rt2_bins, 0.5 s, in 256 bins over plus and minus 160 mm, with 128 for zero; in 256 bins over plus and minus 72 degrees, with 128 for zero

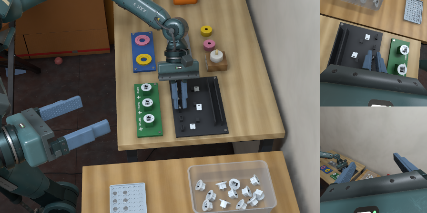R 401 -185 1280, 81 58 -7, 56 -74 37, 110. L 527 246 839, 10 -56 -82, -98 -17 0, 12. Base. Camera 592 -748 1946, -8 66 -75, 100 9 -3

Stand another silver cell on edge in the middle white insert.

0 128 128 128 128 128 128 0 128 128 128 128 128 128 255 128 128 128
